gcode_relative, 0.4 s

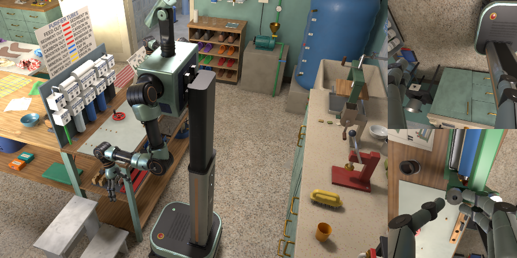R 484 -632 233, -1 0 -100, -95 -31 1, 23, tips 0 -20 144, 12 23 147, -12 17 146. L 224 313 76, -36 17 -92, -5 -99 -16, 126, tips 0 75 145, 12 -74 147, -12 -74 147. Base. Camera -484 1157 1293, 27 -74 -62, -94 -33 -1

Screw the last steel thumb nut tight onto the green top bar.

T1 G91 G1 X-1.5 Y-0.4 Z1.6 A0.1 B-0.2 C48.6 S23.1
T1 M100 (thumb) 0.0 -0.6 1.2
T2 G91 G1 X0.2 Y-0.9 Z0.2
